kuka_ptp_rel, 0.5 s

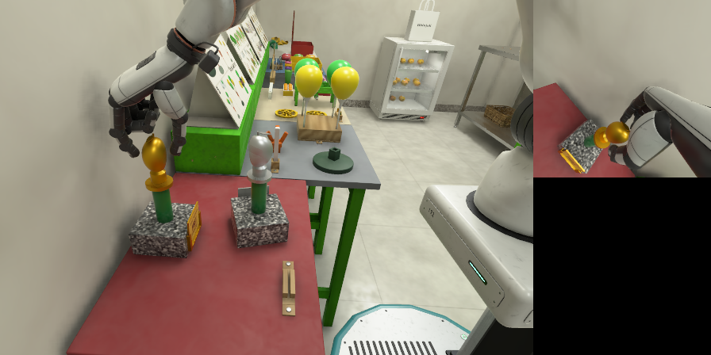R joints 10 25 92 1 30 -35, 759 -95 236, 2 -16 -99, 99 15 0, 35, tips 21 28 177, 21 106 178, 9 62 105, -14 57 94, -30 56 83. Torso joints 536. Base. Camera 553 452 506, -3 -85 -52, -100 1 4

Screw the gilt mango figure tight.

PTP_REL {A1 5.24, A2 4.45, A3 -6.69, A4 20.23, A5 17.28, A6 -49.81}
GRIP(34.5)
SET_little({little_x 0.9, little_y -1.1, little_z 2.1})
